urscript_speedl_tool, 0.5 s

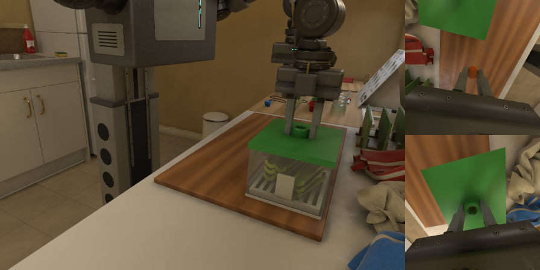R 200 175 506, 0 100 0, 87 0 -49, 35. L 229 137 675, 0 100 0, -87 0 50, 21. Base. Camera 318, 1 35 94, 100 -3 0

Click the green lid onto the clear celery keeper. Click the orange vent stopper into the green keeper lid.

speedl(in_tool([0.000, 0.001, -0.009, 0.01, 0.01, 0.00]), a=5) # right
rq_move(138) # right
speedl(in_tool([0.001, -0.002, -0.005, 0.00, 0.00, 0.00]), a=5) # left
rq_move(227) # left
set_base([0.000, 0.000, 0.000])
